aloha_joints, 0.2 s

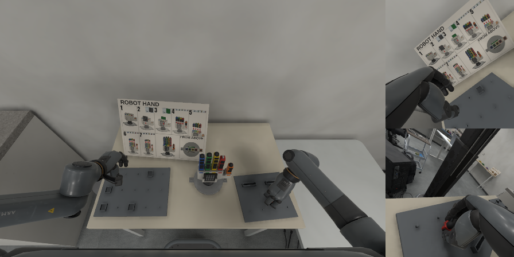R joints -1 41 -18 86 71 -95 -123, 328 -349 28, -1 0 -100, -65 76 1, 19, tips 17 30 123, 25 66 124, 6 65 124, -13 40 64. L joints 22 92 -80 131 -9 -42 103, 396 276 179, 0 0 -100, -100 1 0, 33, tips 17 -22 123, 26 -71 125, 6 -71 125, -13 -41 67. Torso joints 852. Base. Head 0 53. Camera 125 0 799, 61 0 -79, 0 -100 0
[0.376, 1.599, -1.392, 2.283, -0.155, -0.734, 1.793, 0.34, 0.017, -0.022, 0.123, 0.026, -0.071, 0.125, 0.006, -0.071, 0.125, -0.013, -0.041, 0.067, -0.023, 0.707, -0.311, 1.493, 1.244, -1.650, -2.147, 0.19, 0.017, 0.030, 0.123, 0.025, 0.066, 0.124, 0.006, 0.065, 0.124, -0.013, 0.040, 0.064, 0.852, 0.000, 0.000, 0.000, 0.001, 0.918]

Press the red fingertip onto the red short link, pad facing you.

[0.374, 1.601, -1.392, 2.285, -0.159, -0.734, 1.796, 0.34, 0.017, -0.022, 0.123, 0.025, -0.071, 0.125, 0.006, -0.072, 0.125, -0.013, -0.041, 0.066, -0.086, 0.720, -0.227, 1.615, 1.282, -1.655, -1.998, 0.04, 0.018, 0.041, 0.120, 0.024, 0.059, 0.123, 0.006, 0.059, 0.123, -0.013, 0.040, 0.061, 0.852, 0.000, 0.000, 0.000, 0.001, 0.918]
